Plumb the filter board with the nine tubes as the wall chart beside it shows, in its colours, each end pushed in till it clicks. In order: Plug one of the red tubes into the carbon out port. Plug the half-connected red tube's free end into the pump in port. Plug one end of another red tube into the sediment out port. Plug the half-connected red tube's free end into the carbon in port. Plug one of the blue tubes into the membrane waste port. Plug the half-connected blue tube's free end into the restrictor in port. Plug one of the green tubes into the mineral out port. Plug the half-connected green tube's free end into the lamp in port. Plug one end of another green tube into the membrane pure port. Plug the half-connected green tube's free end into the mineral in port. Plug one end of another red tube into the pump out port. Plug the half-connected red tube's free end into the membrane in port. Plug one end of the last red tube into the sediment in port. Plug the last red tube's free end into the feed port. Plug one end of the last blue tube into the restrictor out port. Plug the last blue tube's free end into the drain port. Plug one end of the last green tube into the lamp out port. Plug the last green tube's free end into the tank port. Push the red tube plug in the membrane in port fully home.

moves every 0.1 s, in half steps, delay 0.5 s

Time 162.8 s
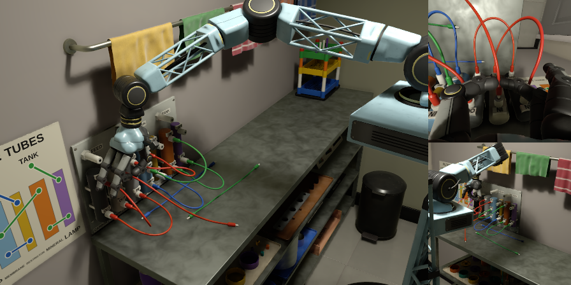C528 R428663507488599494441488420000t500486658i530597675m500510661r470598675e533556561

R489496511522500524500t500506497i500499501m500491495e503460482
R487496513515500517500i500498501m500490494r500498500e501476486
R486494515508498509500t500507496m500489493e502486491
Rt500508495m500487492r500499501
R491494511500500503500i500499500
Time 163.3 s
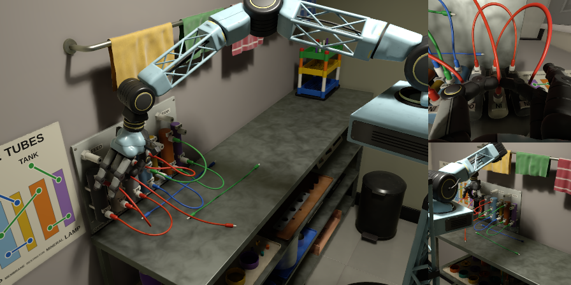C528 R426663508475597505443490418001t500486659i530597675m500510661r470597675e534548558

Rr500499501
hold
hold
R499494504
R504494498
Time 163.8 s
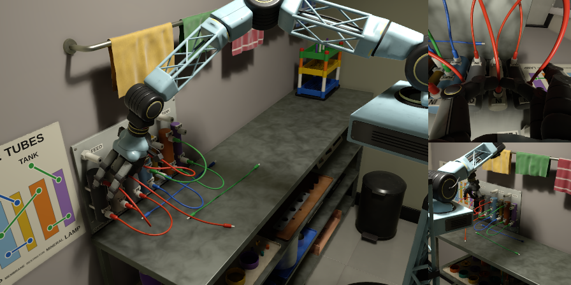C528 R424663509467594512445491417001t500486659i530595676m500510661r470596676e534545556

R507494498
hold
hold
R502496501t500507495i500503499m500488492r500503499
Rt500502497i500513493m500496495r500514492
R500494500t500495499i500524486m500505498r500522487
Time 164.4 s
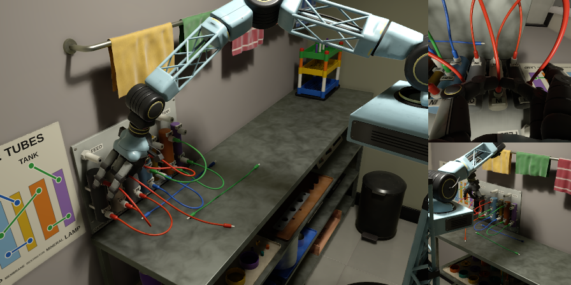C528 R424663509466593512445491417001t500486659i530595676m500510661r470595676e534544556

R500494503t500493500i500521487m500508499r500519488
Rt500494500i500516489m500508500r500516489
R504496501i500509492r500510491
R521482489500506497500m500502500
R544466479498516496500i500502498r500504496
R575464472496532495500i500505496e516448492
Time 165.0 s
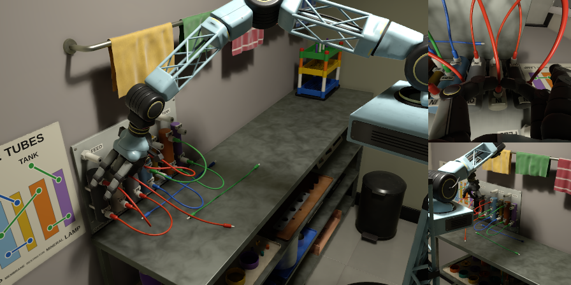C528 R424662510466593512445491417011t500481658i530617663m500515660r470616664e534544556

R599476468493546492500i500505496r500505496e519446489
R612500470490558490500r500505496e515454487
R616522471489568489500t500501500e510470487
R616538471486572489500r500501499e505482491
R613548469485572491500r500501499e503486490
